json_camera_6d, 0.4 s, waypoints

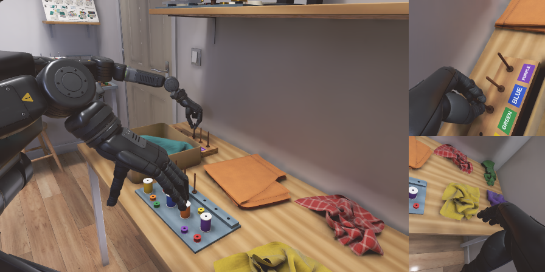R -100 109 485, -3 92 38, 99 -2 14, 96, tips 15 -12 123, 21 106 124, 4 106 125, -13 107 122, -28 104 102. L -51 -48 1323, -3 92 38, -100 -2 -3, 0, tips 15 -41 124, 24 -54 126, 6 -48 125, -10 -41 65, -22 -39 58. Base. Camera 559, 3 -92 -38
{"right": {"position": [-0.100, 0.109, 0.485], "rotation": [-0.135, -0.382, 0.914, 0.990, -0.020, 0.138], "gripper": 0.096, "thumb": [0.015, -0.012, 0.123], "index": [0.021, 0.106, 0.124], "middle": [0.004, 0.106, 0.125], "ring": [-0.013, 0.107, 0.122], "little": [-0.028, 0.104, 0.102]}, "left": {"position": [-0.051, -0.048, 1.323], "rotation": [0.021, 0.381, -0.925, -0.999, -0.021, -0.032], "gripper": 0.000, "thumb": [0.015, -0.041, 0.124], "index": [0.024, -0.054, 0.126], "middle": [0.006, -0.048, 0.125], "ring": [-0.010, -0.041, 0.065], "little": [-0.022, -0.039, 0.058]}, "base": [0.000, 0.000, 0.000]}

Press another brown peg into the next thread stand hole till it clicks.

{"right": {"position": [-0.100, 0.109, 0.484], "rotation": [-0.135, -0.383, 0.914, 0.990, -0.021, 0.137], "gripper": 0.096, "thumb": [0.015, -0.012, 0.123], "index": [0.021, 0.106, 0.124], "middle": [0.004, 0.106, 0.125], "ring": [-0.013, 0.107, 0.122], "little": [-0.028, 0.104, 0.102]}, "left": {"position": [-0.053, -0.047, 1.329], "rotation": [0.022, 0.381, -0.924, -0.999, -0.021, -0.032], "gripper": 0.000, "thumb": [0.015, -0.043, 0.124], "index": [0.023, -0.053, 0.125], "middle": [0.006, -0.048, 0.125], "ring": [-0.010, -0.041, 0.065], "little": [-0.021, -0.039, 0.058]}, "base": [0.000, 0.000, 0.000]}
